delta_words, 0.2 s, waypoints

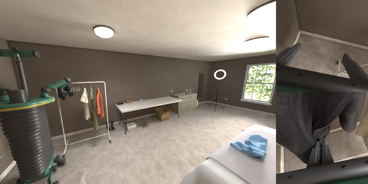R -1514 379 1853, -27 74 62, 92 1 39, 4. L -1949 553 1530, -33 71 63, 88 0 47, 109. Base. Camera 916, 0 17 99, 100 2 0

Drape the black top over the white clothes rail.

R up 1 near 1 tipaway 0 close 1 L right 0 tipaway 0 B500500500
